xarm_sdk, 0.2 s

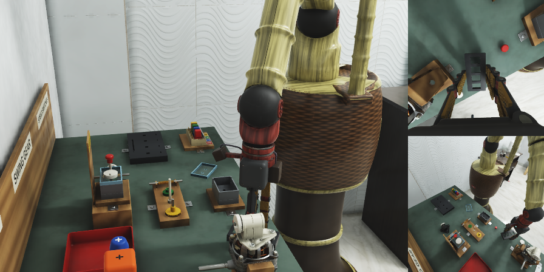R 351 571 55, 0 2 -100, -46 -89 -2, 49. Camera 558 1353 605, -12 -92 -38, -99 13 0
arm.set_servo_cartesian([351.0, 571.1, 54.7, -179.1, 0.2, -27.3])
arm.set_gripper_position(315)

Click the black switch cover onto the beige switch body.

arm.set_servo_cartesian([352.2, 558.9, 104.8, -179.6, 0.0, -27.3])
arm.set_gripper_position(255)
